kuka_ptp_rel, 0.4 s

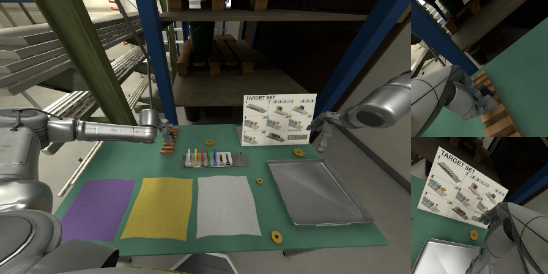R joints 68 86 -62 111 -111 66 -124, 594 -344 253, 0 0 -100, 99 -14 0, 104, tips 9 -10 133, 25 112 135, 7 113 135, -11 113 131. L joints 60 70 -85 109 34 -54 87, 671 337 76, 0 0 -100, -99 -17 0, 0, tips 17 -40 134, 18 -61 135, 7 -47 74, -11 -44 66. Torso joints 733. Base. Head 10 44. Camera 136 14 635, 71 13 -70, 18 -98 0

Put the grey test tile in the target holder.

R: PTP_REL {A1 -0.23, A2 -0.05, A3 -0.10, A4 0.09, A5 -0.29, A6 -0.22, A7 0.20}
L: PTP_REL {A1 1.48, A2 1.02, A3 0.15, A4 1.35, A5 1.71, A6 -0.88, A7 -0.62}
L: SET_index({index_x -0.5, index_y 1.3, index_z -0.8})
L: SET_middle({middle_x 0.1, middle_y -0.2, middle_z -3.5})
L: SET_ring({ring_x 0.0, ring_y -1.1, ring_z -2.9})
SET_torso({t1 2.7})
